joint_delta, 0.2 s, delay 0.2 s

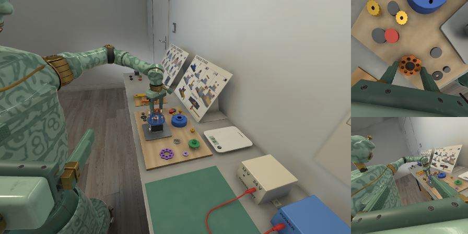R joints 60 60 -24 118 -52 77 -65, 394 -152 1156, -20 98 -8, 97 18 -13, 110. L joints 112 81 -110 105 -120 95 -39, 445 454 855, 0 0 -100, -57 -82 0, 58. Torso joints 235. Camera 599 -321 1322, -5 83 -55, 100 9 5

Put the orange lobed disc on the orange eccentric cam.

R499500501500500500500500 L516502510506494533503489
